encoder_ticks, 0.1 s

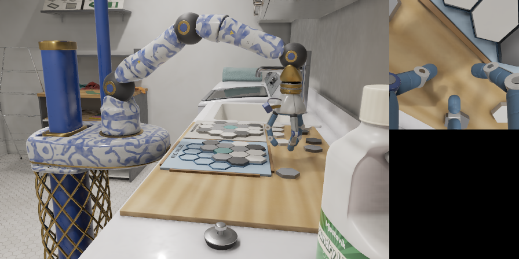R joints 13 49 -1 62 1 69 -117, 637 -143 59, 0 0 -100, -23 97 0, 51, tips 0 -33 146, 29 17 147, -29 17 147. Torso joints 586. Base. Camera 529 -1099 328, -17 96 -24, 98 17 0
2199,2607,2035,2748,2057,2835,712,51,0,-33,146,29,17,147,-29,17,147,586,0,0,2048

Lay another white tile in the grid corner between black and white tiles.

2200,2608,2036,2748,2057,2836,711,51,0,-34,147,30,17,147,-29,17,147,586,0,45,2048
